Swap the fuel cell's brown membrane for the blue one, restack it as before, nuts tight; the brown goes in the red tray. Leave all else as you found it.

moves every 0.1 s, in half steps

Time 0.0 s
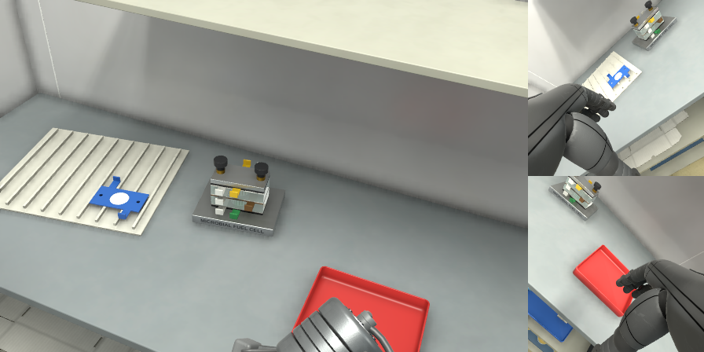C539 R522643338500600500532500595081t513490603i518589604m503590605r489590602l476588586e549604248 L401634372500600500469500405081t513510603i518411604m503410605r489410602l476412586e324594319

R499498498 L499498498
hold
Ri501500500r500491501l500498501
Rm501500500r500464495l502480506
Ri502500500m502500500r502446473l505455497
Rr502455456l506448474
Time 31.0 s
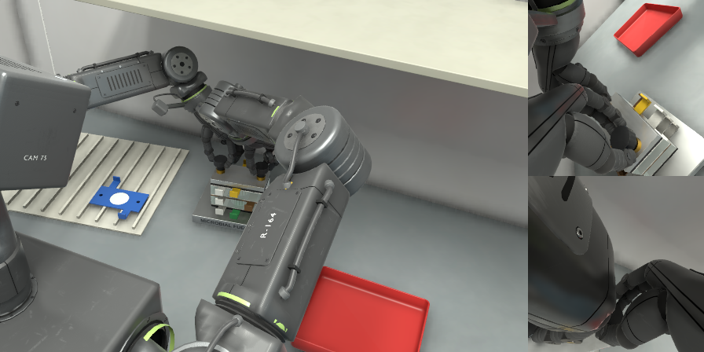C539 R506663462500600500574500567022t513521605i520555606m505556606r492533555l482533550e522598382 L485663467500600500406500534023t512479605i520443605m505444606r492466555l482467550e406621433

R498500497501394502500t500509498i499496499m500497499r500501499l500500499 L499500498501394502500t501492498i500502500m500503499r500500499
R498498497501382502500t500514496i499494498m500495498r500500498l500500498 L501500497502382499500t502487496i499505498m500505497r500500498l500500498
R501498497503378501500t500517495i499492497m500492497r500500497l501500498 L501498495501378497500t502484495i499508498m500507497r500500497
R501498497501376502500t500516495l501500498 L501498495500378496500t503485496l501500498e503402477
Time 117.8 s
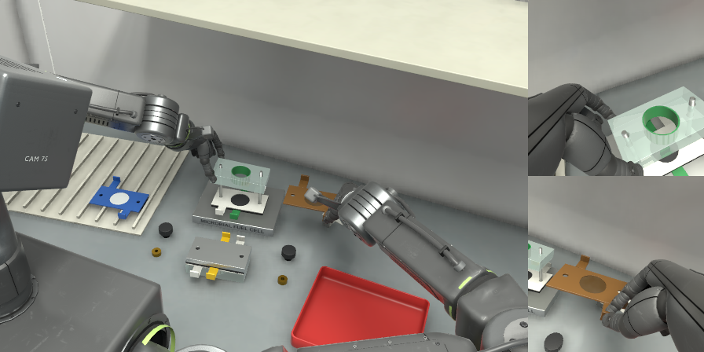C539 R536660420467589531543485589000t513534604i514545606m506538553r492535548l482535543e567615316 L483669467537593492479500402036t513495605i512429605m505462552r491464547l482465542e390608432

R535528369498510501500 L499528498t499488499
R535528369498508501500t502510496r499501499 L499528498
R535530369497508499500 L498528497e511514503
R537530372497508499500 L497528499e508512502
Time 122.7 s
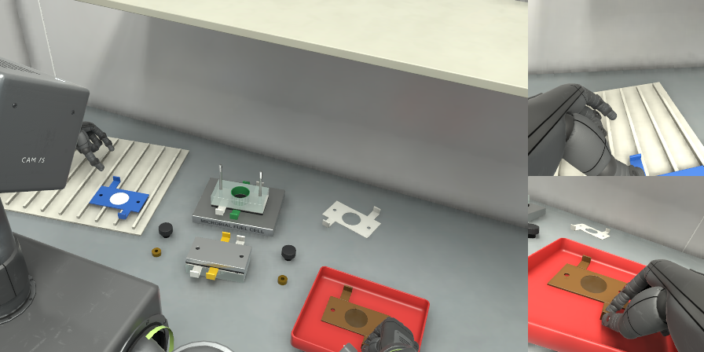C539 R550690379473589538552480583000t513534604i514545606m506538553r491536547l482535543e550637270 L423675482557582491494494400042t513498604i513423605m505463562r492467556l482467550e342618414

hold
hold
hold
R501500497
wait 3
Rt501507498i501492497 L501502497t500497500i500503500
Rt500502499i500497499e504492502 L501504497t500491500i500508500
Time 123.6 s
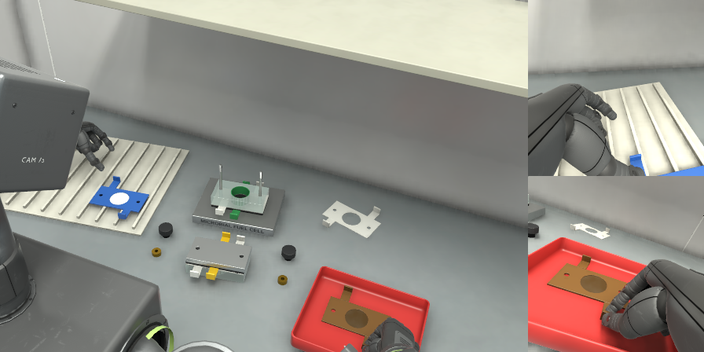C539 R550690378473589538552480583000t513534604i514545606m506538553r491536547l482535543e550637270 L423675482557582491494494400042t513498604i513424605m505463562r492467556l482467550e342618414

Rt500499500i500501500 L502508496t500488500i500512500
R499496498t500499500i500501500 L502510496t500489500i500512500
R501480497t500498500i500502500 L504512495500502500500t500490500i500512500
R502462496t500498500i500502500 L504512495t500491500i500512500
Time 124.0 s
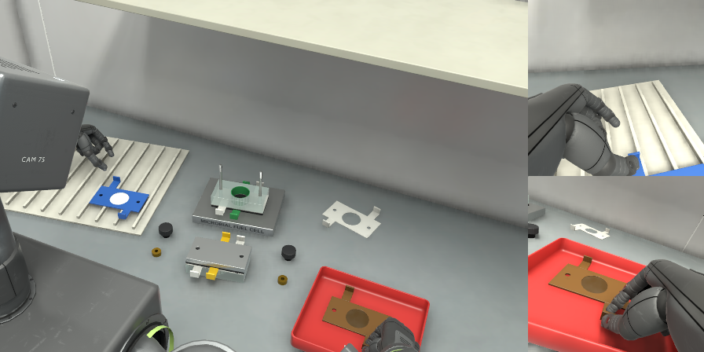C539 R550689378473589538552480583000t513532604i514547606m506538553r491536547l482535543e550636270 L423676482557582491494494400022t513485604i513437605m505463562r492467556l482467550e342618415

R502442496t500494500i499506500m500500501r500500501l500500501 L504514495t500492500i500508500
R501430502499498498500m500501503r500498503l501498502 L504514495t500491500i500506500
R496428525497496499500m500500504r500499505l500498504 L504514495t500499500i500504499
R491434552496492500500m500499506r500499503l500499503 L504514495t500495499i501509498m500500498r500499498l500500498
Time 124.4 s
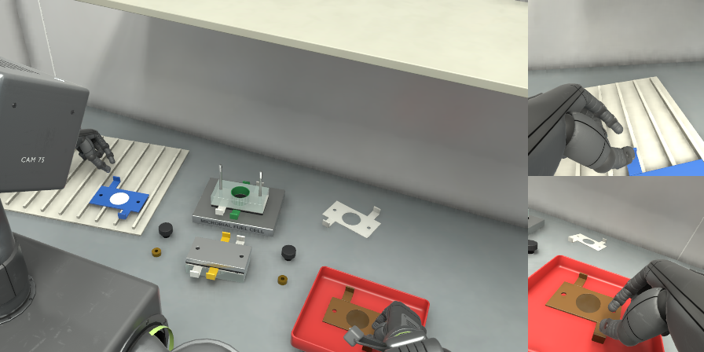C539 R551678379473589537552481583006t513527604i513552606m506538555r491534550l482533545e550633269 L424679481557582491493494400009t513476605i513446605m505463562r492467556l482467550e343619415

R483446583494488501500r500500502l500500502 L505514497t500498500i500501500m500500501r500499500l501500500
R479456604494486501500m499500503r500501503l501500501 L505512497t500497499i500502499m500501500
R474462619491486501500m499500502l501500501 L503508498t500500501i500497501m500500501r500500501l500500501
R472464624491486501500l500500501 L501506497t500499500i500501500
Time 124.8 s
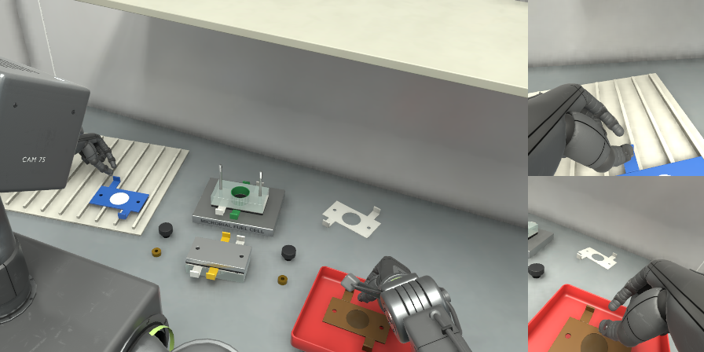C539 R548671395470590531545485588006t513527604i513553606m505537560r491535553l482533547e561628286 L425681481557582491493494400005t513474604i513450604m505464562r492466555l482467550e344620416

R470464628491484501500r500500502l500500501 Lt500494499i500505499m500500498r500500498l500500499
R471464630491484501500m500500501l500500501 Lt500499500i500498500m500500501r500501500l501500500
R471464630491484501500m500500501l500500501 Lm500500501
R473464629491486501500r500499501l500500501 Li499495501m500500501r500500501
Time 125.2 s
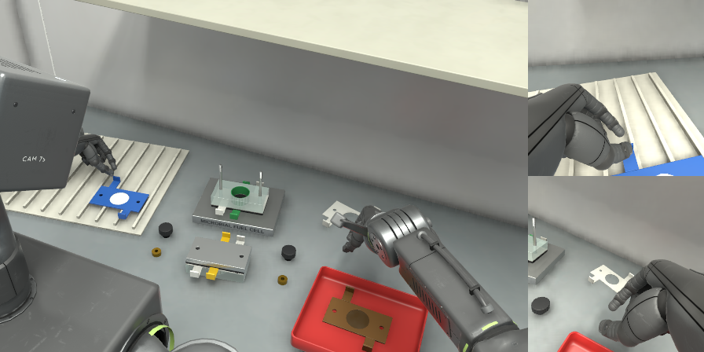C539 R543665417467592522537491593006t513526604i513553606m505537561r491535555l482533548e567622312 L425682481557582491493494400003t513472604i513449605m505463562r492467555l483467550e344620416

R473464629493486500500m500500501l500500501e489460645
R472464627493486500500l501500501 Lt500501500
R467464627493486500500
R460464622494486501500
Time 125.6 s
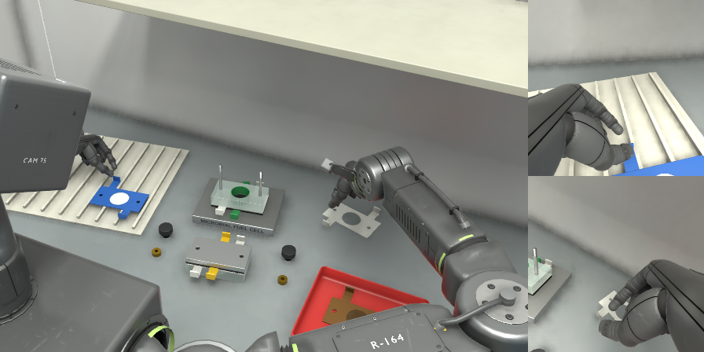C539 R538659438465593514528497596006t513526604i513553606m505537562r491534556l482533549e564616336 L425682481557582491493494400006t513474604i513447605m505463562r492466556l483467550e343620416

R444468611494488501500
R427472593496490500500
R407476572e448478590
R397480550e453476571
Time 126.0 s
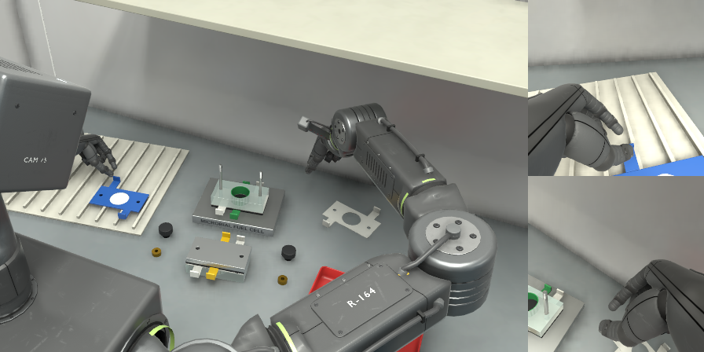C539 R527654455463593508522501598006t513526604i513553606m505537562r491534556l482533549e556613355 L425682481557582491493494400006t513474604i513447605m505463562r492466556l483467550e343620416

R410484531e461476552
R429488518
R458494508
hold
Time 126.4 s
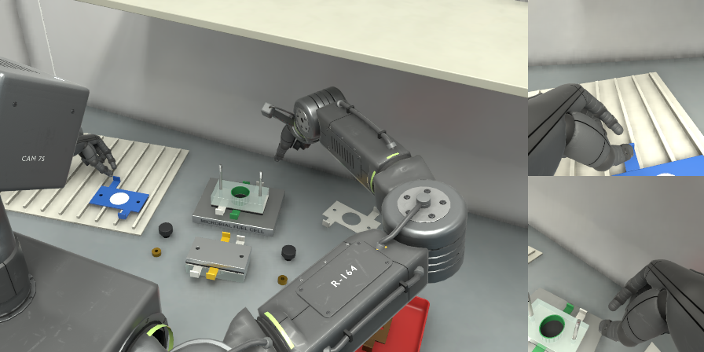C539 R513652460464593508522500598006t513526604i513553606m505537562r491534556l482533549e551609362 L425682481557582491493494400006t513474604i513447605m505463562r492466556l483467550e343620416

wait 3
L501498497
hold
L502498496
R502498496
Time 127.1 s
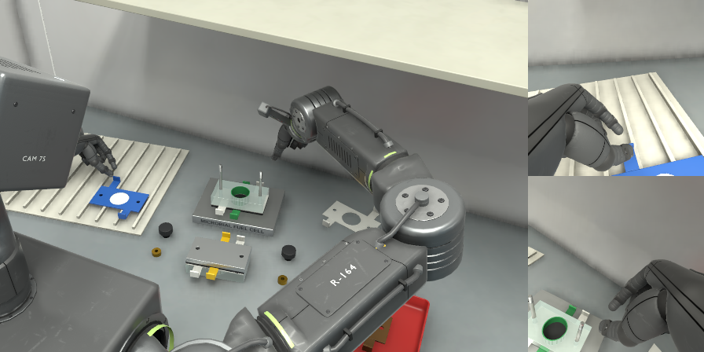C539 R513652460464593508522500598006t513526604i513553606m505537562r491534556l482533549e550609363 L425682481557582491493494400006t513474604i513447605m505463562r492466556l483467550e343620416

hold
hold
hold
L503510498
L508522498
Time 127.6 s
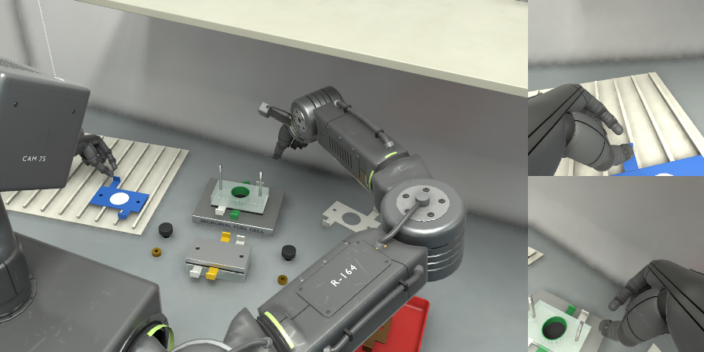C539 R513652460464593508522500598006t513526604i513553606m505537562r491534556l482533549e551609362 L425682481557582491493494400006t513474604i513447605m505463562r492466556l483467550e344620416

L508528498
L508526498
L505518497
L503508498502500499500
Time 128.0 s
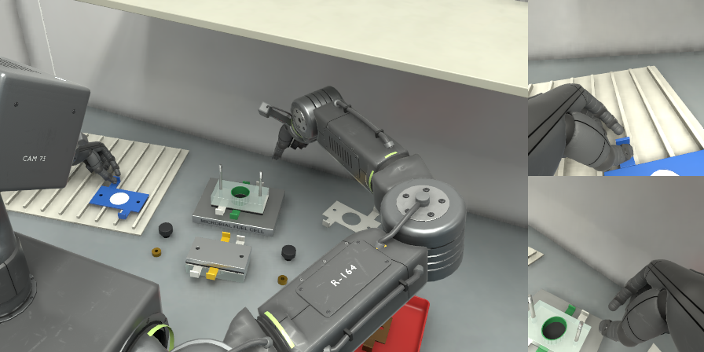C539 R513652460464593508522500598006t513526604i513553606m505537562r491534556l482533549e551609362 L427687481557582491493494400006t513474604i513447605m505463562r492466556l483467550e345622417

hold
hold
hold
Lt500497500i500502500
Lt500495500i501504500
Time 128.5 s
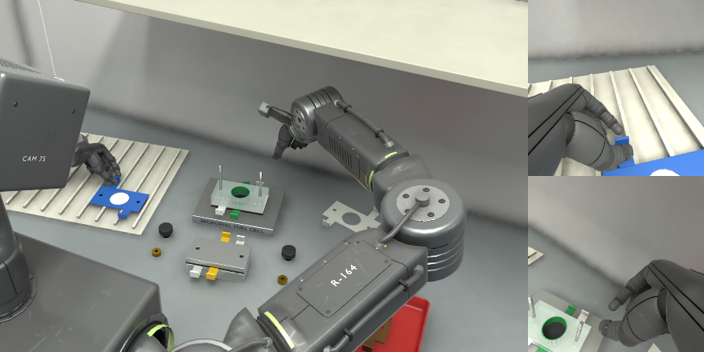C539 R513652460464593508522500598006t513526604i513553606m505537562r491534556l482533549e551609362 L427687481557582491493494400006t513474604i513447605m505463562r492466556l483467550e345622417

hold
Lt500496500i501505500
Lt500496500i500504500
Lt500496500i500504500
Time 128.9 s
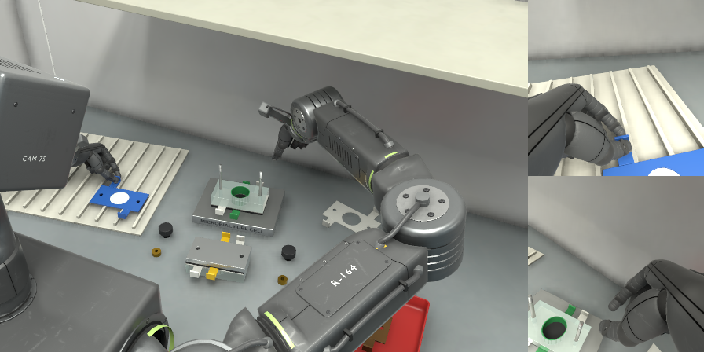C539 R513652460464593508522500598006t513526604i513553606m505537562r491534556l482533549e551609362 L427687481557582491493494400000t513468604i514452605m505463562r492466556l483467550e345622417

Lt499496500i500505500
Lt499498500i500502500
Lt500495498i501506498m500500499r500500499l500500499
Lt501491496i502510495m500500497r500500497l500500498
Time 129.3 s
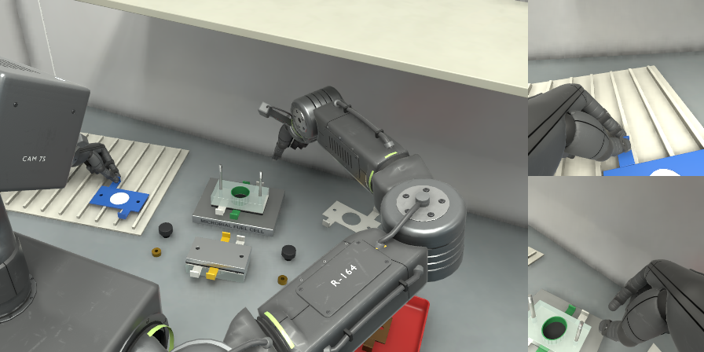C539 R513652460464593508522500598006t513526604i513553606m505537562r491534556l482533549e551609362 L427687481557582491493494400000t513467605i514455606m505463562r492466555l483467550e345622417

L501496497t501489495
L501482497496500498500t501485495i502511496m500500497l500500498
L502462496492500493500t501487496m500500497r500500498l501500498
L511438496488500491500r500500498e495490496
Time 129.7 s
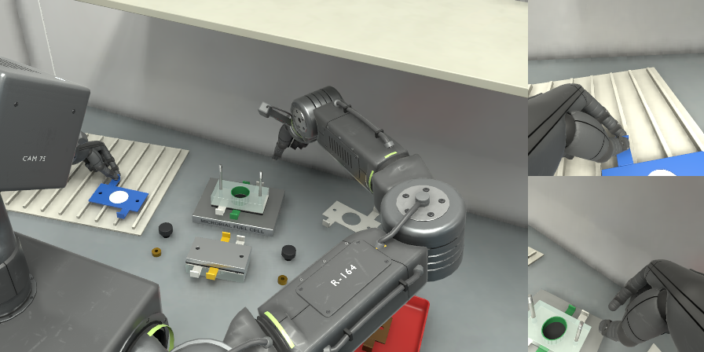C539 R513652460464593508522500598006t513526604i513553606m505537562r491534556l482533549e551609362 L427685481558581490493492401000t512465604i514455606m505463559r492466553l482467548e345621417

L525420495486500492500t501492498i501510497m500500497r500500498l500500498
L548406495t502494499i501507498r500500498l500500498
L571400496t502493498r500499498
R501500497 L592400495i501506498r500499499l500499499
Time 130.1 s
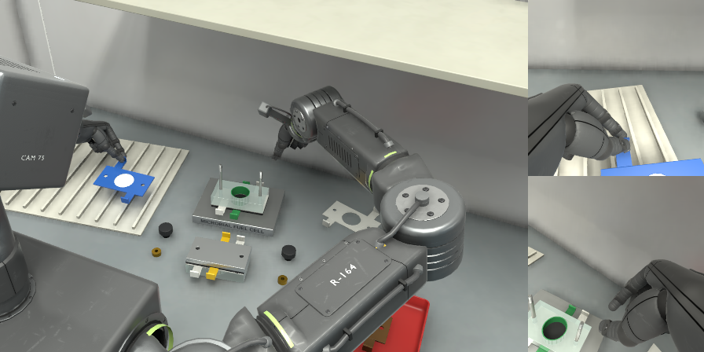C539 R513652460464593508522500598006t513526604i513553606m505537562r491534556l482533549e551609362 L433670481561578485493487401000t512467605i514455606m505463556r492466550l482467545e346618418

L604410493m500500501l500499500e565454536
L616428493t503491497i501507497e582456543
L623450494t503489496i501507497m500499500e594462543
L628472493t503487495i501508497m500499498r500499499l500499499e603472542
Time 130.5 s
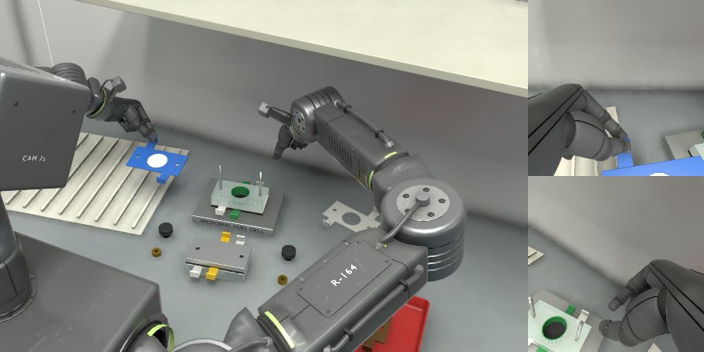C539 R513652460464593508522500598006t513526604i513553606m505537562r491534556l482533549e551609362 L452658480561578484492486401000t512468605i514457605m505463556r492466550l482466545e359611425

L631488491t503488496i501506498e611482540
L631496491e615490535
L629500492t503486496i501507497m500500499r499499498l500500499e618496529
L622500492t503485495i501509497m500500499l500500499e613498520
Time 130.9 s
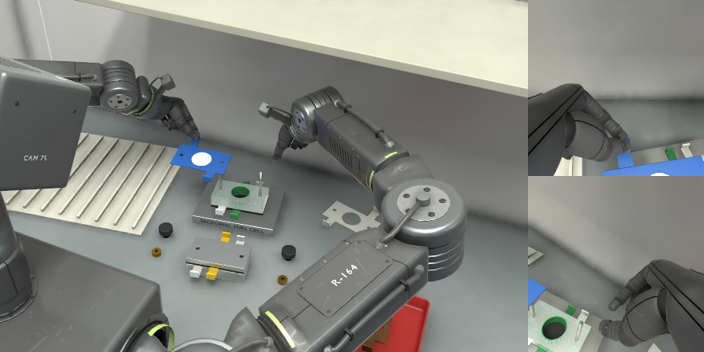C539 R513652460464593508522500598006t513526604i513553606m505537562r491534556l482533549e551609362 L474656479561578484492486401000t512468605i514457605m505462554r492465549l482465544e377608431

L609502493
L579506496m500500499
L549514497t504486495l500500499
hold
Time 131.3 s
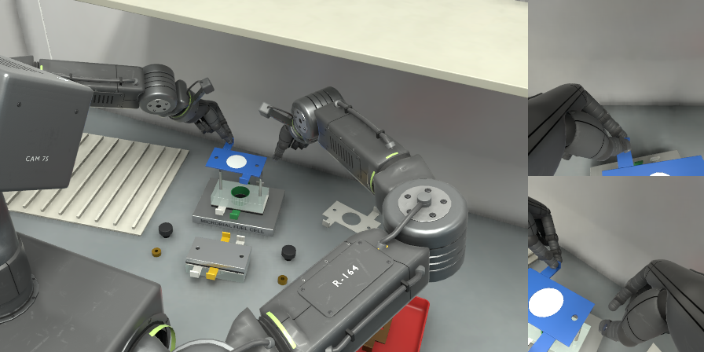C539 R513652460464593508522500598006t513526604i513553606m505537562r491534556l482533549e551609362 L489658479561578484492486401000t512467605i514457606m505462553r491464547l482465543e391609433

Lt503489497i501506498
L499502498t503492498i501504499m500500501r500500501l501500501
Lm500500502r500501502l501501502
Lt503491497m500501503
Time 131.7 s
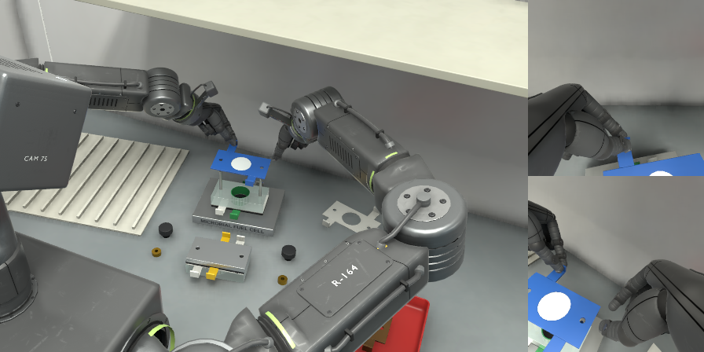C539 R513652460464593508522500598006t513526604i513553606m505537562r491534556l482533549e551609362 L490659479561578485492486401000t513467605i514456606m505462554r491464548l482465544e392609433

Lr500501502l500501502
hold
hold
L497498499
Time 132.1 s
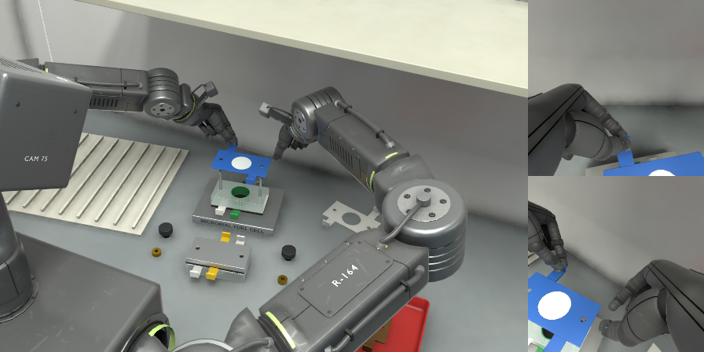C539 R513652460464593508522500598006t513526604i513553606m505537562r491534556l482533549e551609362 L490659479561578485493486401000t513466605i514455606m505463556r491465550l482466545e392609433

hold
hold
L496500498
hold
hold
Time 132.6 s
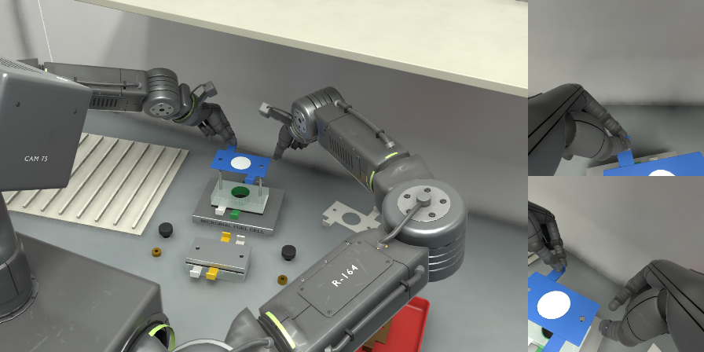C539 R513652460464593508522500598006t513526604i513553606m505537562r491534556l482533549e551609362 L490659479561578485493486401000t513466605i514455606m505463556r491465550l482466545e392610433

L499498498
L499500498497498499500
L499506498495498499500
L497512499492500498500
L498514501490500499500
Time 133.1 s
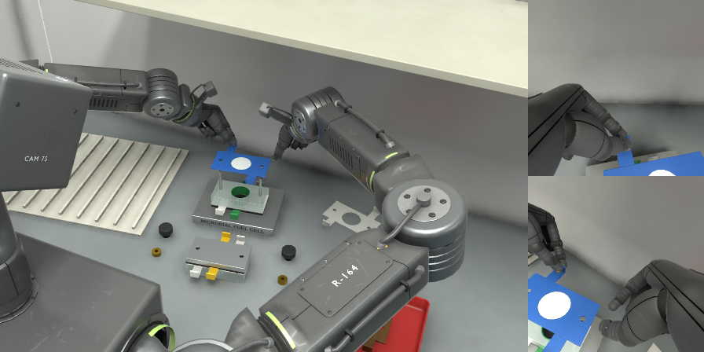C539 R513652460464593508522500598006t513526604i513553606m505537562r491534556l482533549e551609362 L490660479561577483493484402000t513466605i514455606m505463556r491465550l482466545e392610433

L498512501
L499506498496500500500
hold
hold
